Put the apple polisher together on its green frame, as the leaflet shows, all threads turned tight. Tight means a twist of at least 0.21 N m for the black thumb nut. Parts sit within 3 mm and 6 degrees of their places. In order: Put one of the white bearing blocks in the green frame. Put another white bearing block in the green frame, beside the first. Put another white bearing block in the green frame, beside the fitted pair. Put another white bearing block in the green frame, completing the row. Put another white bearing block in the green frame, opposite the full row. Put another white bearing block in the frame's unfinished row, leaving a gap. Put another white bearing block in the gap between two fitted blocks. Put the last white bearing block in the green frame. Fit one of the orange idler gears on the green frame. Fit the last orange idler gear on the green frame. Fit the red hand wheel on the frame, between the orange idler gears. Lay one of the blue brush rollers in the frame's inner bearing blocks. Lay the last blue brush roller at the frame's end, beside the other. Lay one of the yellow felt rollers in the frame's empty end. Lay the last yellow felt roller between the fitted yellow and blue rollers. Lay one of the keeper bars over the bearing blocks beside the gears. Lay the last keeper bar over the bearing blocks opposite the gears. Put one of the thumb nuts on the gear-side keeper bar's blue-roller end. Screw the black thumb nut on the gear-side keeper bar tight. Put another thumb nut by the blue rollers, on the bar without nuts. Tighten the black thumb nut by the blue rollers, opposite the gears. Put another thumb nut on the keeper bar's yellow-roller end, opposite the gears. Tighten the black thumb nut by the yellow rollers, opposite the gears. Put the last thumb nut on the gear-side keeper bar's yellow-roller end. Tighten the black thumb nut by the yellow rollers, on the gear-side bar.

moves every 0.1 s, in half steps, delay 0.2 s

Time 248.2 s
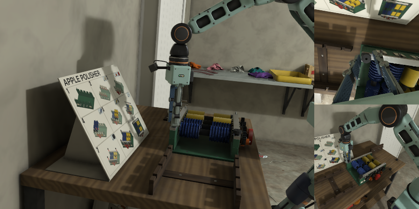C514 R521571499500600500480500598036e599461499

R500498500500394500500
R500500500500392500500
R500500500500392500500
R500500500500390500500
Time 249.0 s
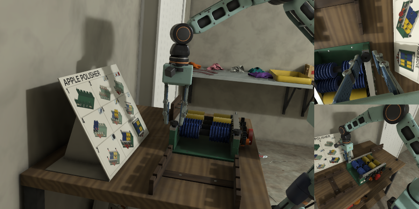C514 R521571499500600500400500490036e598461511

R500500500500390500500
R501500501500392500500e497506535
R500500500500392500500
R500500500500390500500
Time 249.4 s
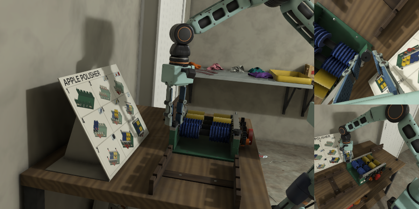C514 R521571499500600500439500421036e598462517

R500500500500392500500
R500502500500392500500
R500502500500390500500
R500500500500390500500e497514535
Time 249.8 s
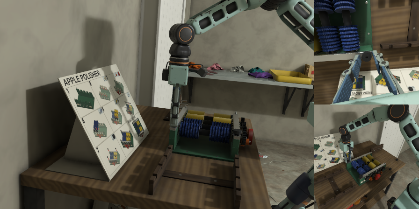C514 R521571499500600500516500401036e597464523

R500500500500392500500
R500502500500392500500
R501500499500392500500
R501500499500398500482
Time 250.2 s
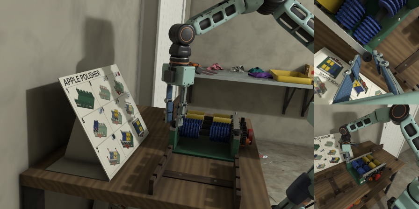C514 R521571499500600500583500445036e596467530

R500500500500438500500
R499500501500478500500
hold
hold
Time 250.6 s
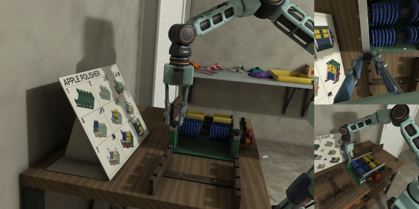C514 R521571499500600500600500501027e595469533

hold
R497500500500542500500
R497500500500584500500e504488483
R497500500500602500500
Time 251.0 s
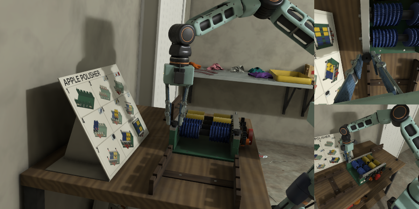C514 R522571499500600500600500490026e595468532

R497500500500602500500
R496500501501604501500
R496500501501602501500
R496500501501602501500
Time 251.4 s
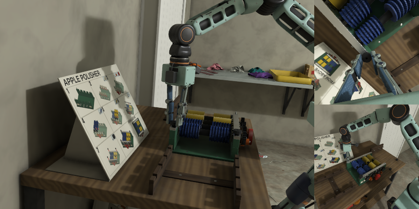C514 R522572499500600500567500425026e596465527

R496500501500602500500e504492475
R496500501500602500500
R496500501501602501500
R496500501501604501500
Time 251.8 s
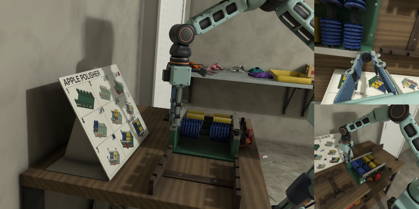C514 R522572499501600500499500400026e597463521

R496498501501604501500
R496498501501604501500
R496498501501604501500e503494476
R497498503500602500500
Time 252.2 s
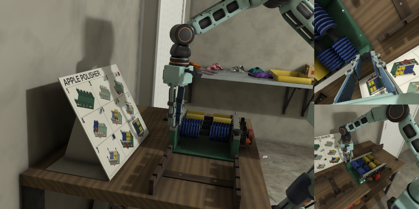C514 R522572499500600500430500428026e598461515

R496498504500602500500
R497498503500602500500
R496498501501600501500
R496498501503584500500
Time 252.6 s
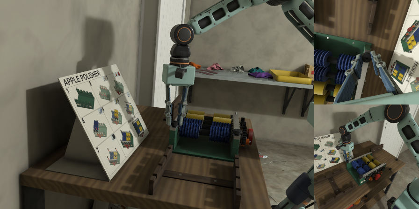C514 R522572499500600499400500494026e598461510

R497498503500564500500
R497498503500556500500
R497498503500554500500
R497498503500554500500
